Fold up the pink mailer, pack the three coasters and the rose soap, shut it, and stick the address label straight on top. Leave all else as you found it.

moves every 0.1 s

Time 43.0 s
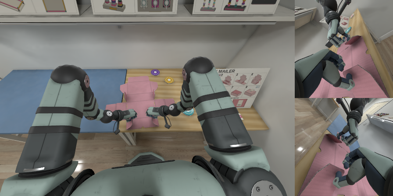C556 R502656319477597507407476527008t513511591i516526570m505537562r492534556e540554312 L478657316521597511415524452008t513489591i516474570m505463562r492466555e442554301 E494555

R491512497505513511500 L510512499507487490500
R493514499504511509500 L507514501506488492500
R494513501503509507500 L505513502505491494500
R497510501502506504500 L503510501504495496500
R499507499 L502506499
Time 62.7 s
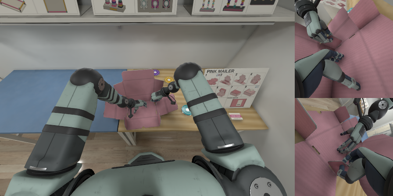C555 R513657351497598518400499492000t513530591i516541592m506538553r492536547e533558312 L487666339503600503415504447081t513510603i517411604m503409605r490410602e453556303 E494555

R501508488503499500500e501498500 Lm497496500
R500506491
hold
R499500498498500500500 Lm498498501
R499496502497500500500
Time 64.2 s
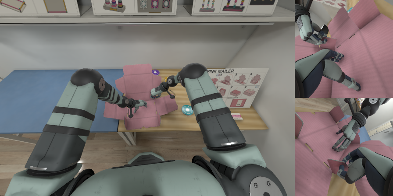C555 R512654357498600509400499491000t513530591i516541592m506538553r492536547e539560314 L487666339503600503415504447081t513511603i517411604m503409605r490410602e453556303 E494555

R499497507499500500500t501504498i501496497
R499497511497500500500t500499500i500501500 Lt500493502m499502502
R500498512497500499500
R500499510497500499500t500499500 Lm499503502
R499500507t500499500i499501501 Lt500492502
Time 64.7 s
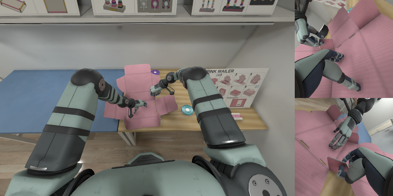C555 R512653361499600505400500491000t513528591i516542592m506538553r492536547e542564315 L487666339503600503415504447081t513512603i517411604m503409605r490410602e453557303 E494555

R500501506498500500500t500496500i499504501
Rt501493499i499511500m500499504r500499503 Lm499504502
R500497501t501491500i499513499m500499506r500498505
R500483497t500491500i498513499m500499507r500498505
R501475488501500500500t499491500i498511499m500500505r500499505 Lt500491503
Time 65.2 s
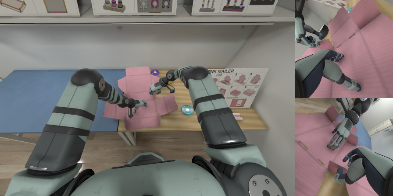C555 R512648362499600504400499491016t514518591i515556592m506536559r492534552e543564315 L487666339503600503415504447081t513512603i517411604m503409605r490410602e453557303 E494555

R503481470502500500500t499491500i499510500m500500504e475462489 Lt500490503m500505503
R506493454503500501500i499508500r500500503e471463485
R507500448504500501500t500497500e481466485 Lt500490503
R507503447504500500500t500500499e492469486
R507505446503500500500t500502500e499474488 L499512498m499506502
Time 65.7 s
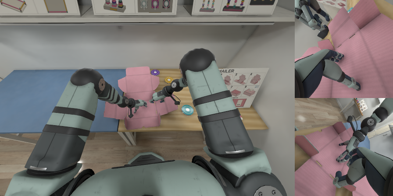C555 R515645338498599511400499491027t513512590i513566592m506536562r492534555e534544309 L487666340503600503415504447081t513510603i517411604m503409605r490410602e453556303 E494555

R507505446503500500500e507479492 Lm499507502
R507505447503500501500t500501500e508484494
R507505451503500501500e505492497
R506504460502500500500 Lm499507502
R504502472502500500500
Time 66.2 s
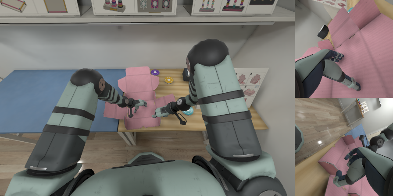C555 R518647313498599517400499491026t513513590i513566592m506536562r492534556e536537306 L487666340503600503415504447081t513511603i517411604m503409605r490410602e453557303 E494555

R501502486 Lt499490502
hold
R500501500 Lm500508502
hold
R500504501t500502500i500497500
